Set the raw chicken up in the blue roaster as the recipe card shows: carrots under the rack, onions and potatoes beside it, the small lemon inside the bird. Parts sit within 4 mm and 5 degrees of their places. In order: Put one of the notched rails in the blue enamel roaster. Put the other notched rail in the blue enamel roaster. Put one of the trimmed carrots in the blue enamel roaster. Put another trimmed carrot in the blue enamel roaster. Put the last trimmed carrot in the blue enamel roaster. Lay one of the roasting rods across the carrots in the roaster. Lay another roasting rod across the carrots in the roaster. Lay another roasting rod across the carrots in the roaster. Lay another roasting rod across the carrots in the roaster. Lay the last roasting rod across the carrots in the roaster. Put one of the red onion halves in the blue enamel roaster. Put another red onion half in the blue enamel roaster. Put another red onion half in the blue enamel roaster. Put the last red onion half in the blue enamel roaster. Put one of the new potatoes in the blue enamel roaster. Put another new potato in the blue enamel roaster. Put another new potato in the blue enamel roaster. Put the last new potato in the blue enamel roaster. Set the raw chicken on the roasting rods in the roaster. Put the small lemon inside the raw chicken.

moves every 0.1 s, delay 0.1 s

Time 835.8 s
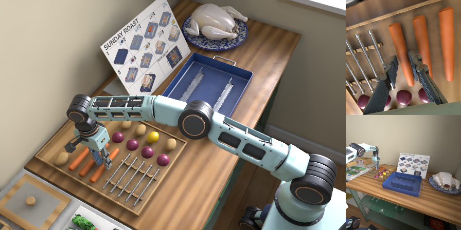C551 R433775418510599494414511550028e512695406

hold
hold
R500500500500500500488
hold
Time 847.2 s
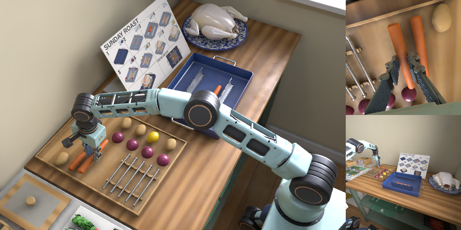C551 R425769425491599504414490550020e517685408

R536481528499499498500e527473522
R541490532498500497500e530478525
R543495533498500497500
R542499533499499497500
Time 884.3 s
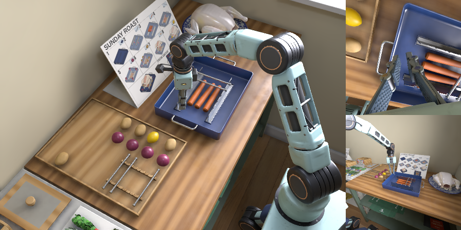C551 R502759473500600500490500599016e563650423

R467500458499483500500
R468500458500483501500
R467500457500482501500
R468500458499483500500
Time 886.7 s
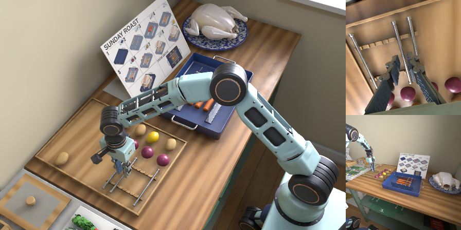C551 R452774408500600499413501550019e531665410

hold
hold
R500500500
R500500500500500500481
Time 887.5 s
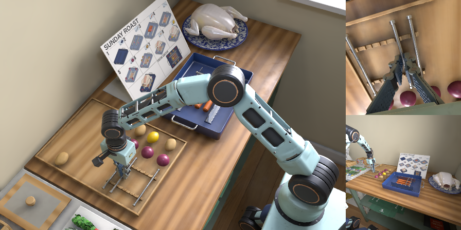C551 R452776409500600499413501550007e530665410

hold
hold
hold
R500492500
R501483501500501500500
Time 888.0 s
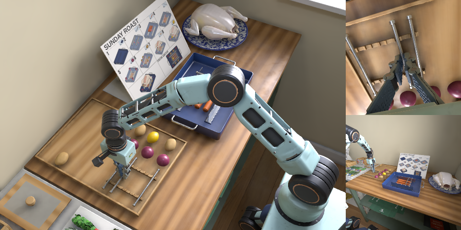C551 R452776409500600499413501550006e530665410

R507472509500504500500
R515467519500508500500
R524474530499513500500
R530485538499517499500
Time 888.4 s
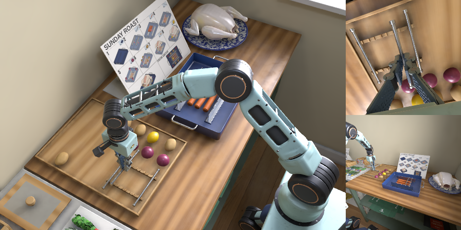C551 R455765413500600500417500555006e536659410

R532494541500519499500
R532498540500519499500
R532499541500518500500
R532499541500518500500
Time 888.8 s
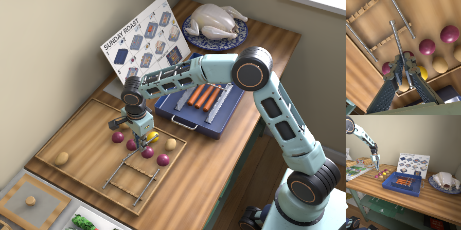C551 R469761430500600499435501576006e546653413

R533500541501519499500
R532500541501519499500e518497510
R533500541500518499500
R533500541500518500500
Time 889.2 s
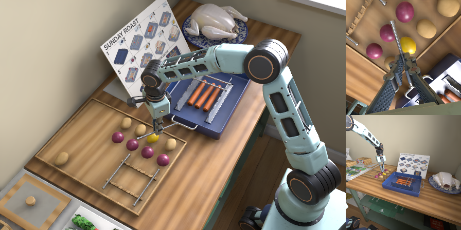C551 R485761450500600499462501592006e557650418

R531500540501518500500
R531500539501518500500
R532499541500519500500
R532499541500519500500
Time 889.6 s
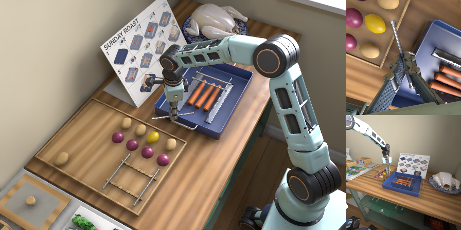C551 R497761466500600500486500599006e561650421

R533500541500518499500
R533501540500518500500
R532501541501519500500
R532500541501519500500
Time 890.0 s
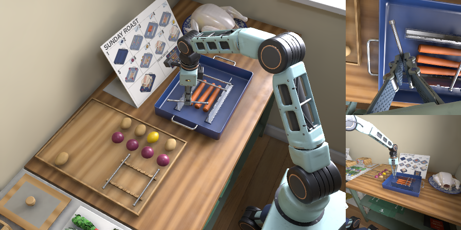C551 R514761486500600499518501598006e567653428

R531503539500518500500
R530506538501517500500
R522509528501512500500
R513510516501507500500
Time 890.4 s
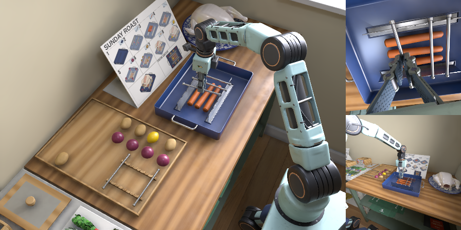C551 R526762501499600499541501591006e569657433

R505506507
R501502501500501499500
hold
R499500500500500500500
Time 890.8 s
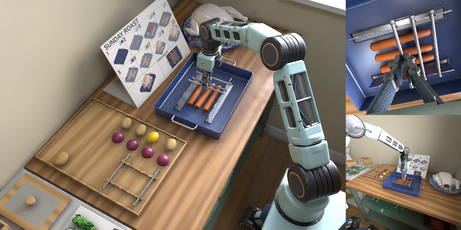C551 R529765506500600500547501588006e570660436

hold
hold
R500506500
R501512500
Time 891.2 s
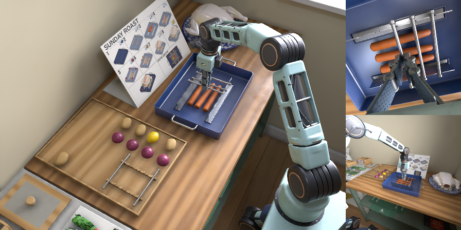C551 R529765506500600500547500588006e570660436

R501512500499500500500
R500508500
hold
R500501500500500500510
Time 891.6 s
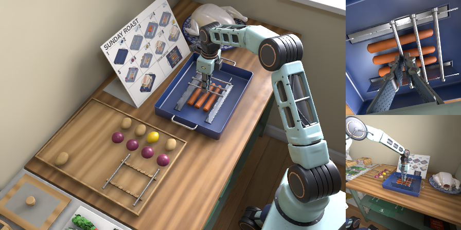C551 R529770506500600499547501588006e569662438

R500500500
hold
hold
hold
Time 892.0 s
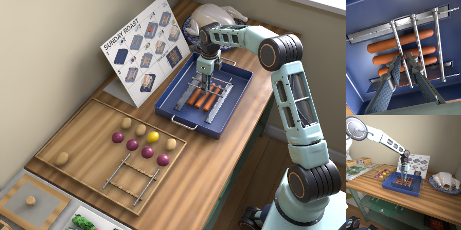C551 R529770506500600499547501588016e569662438

hold
R499488499500499500500
R496477495500498500500
R485475483500492500500
R473480471500486500500
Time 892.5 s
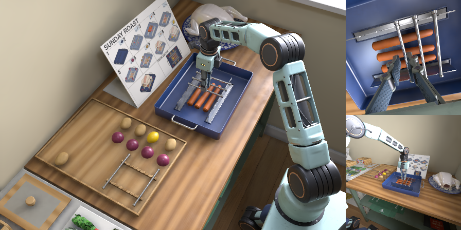C551 R526762502499600499542501591016e569658434

R468488465500484500500
R467494463500483500500e494490487
R466498463500482500500
R466499462500482500500
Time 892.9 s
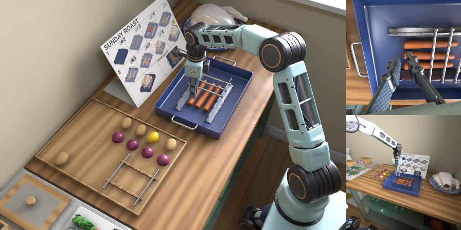C551 R514759489500600499521501598016e567654429

R466500462499482500500
R466500463499482500500
R466500463500483500500
R467500462500483500500
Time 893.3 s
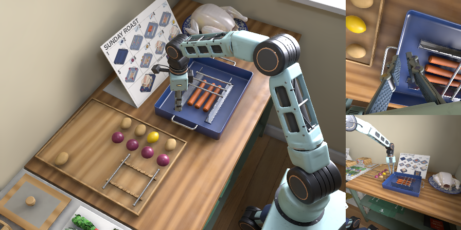C551 R498759472500600499493501600016e562652424

R466500462500482500500
R467500463500482500500
R466500463499482500500
R467500463499483501500
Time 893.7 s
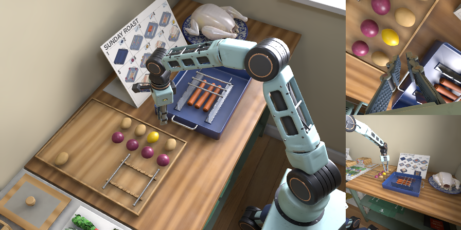C551 R482759453501600499463501593016e553652419

R466500463500483501500
R467500463500482500500
R466500462500482500500
R466500463500483500503
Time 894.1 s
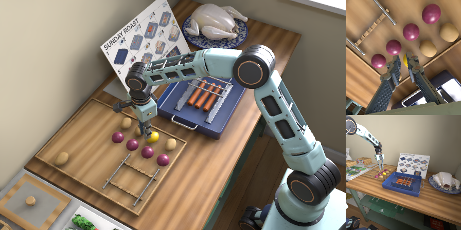C551 R467759436501600499439501579016e545655415

R467500462500483501500
R467502463500482501500
R467504464500483500500
R469507465499484500500e477519494
